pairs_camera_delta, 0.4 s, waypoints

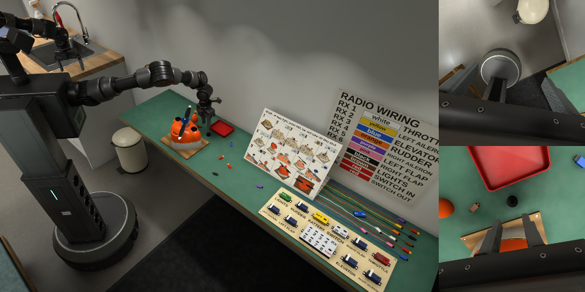R -76 -130 1610, 0 72 69, 65 52 -55, 35. L -883 -464 1674, -1 72 69, 99 -7 8, 110. Base. Camera 1113, 0 -72 -69

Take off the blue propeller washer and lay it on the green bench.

R: position x=-65 y=-44 z=-75 rotation rx=-0.1 ry=+16.3 rz=+15.8 grip=-2 | L: position x=+0 y=+0 z=+0 rotation rx=+0.0 ry=+0.0 rz=+0.0 | base forward=+0 left=+0 turn_left=+0.0
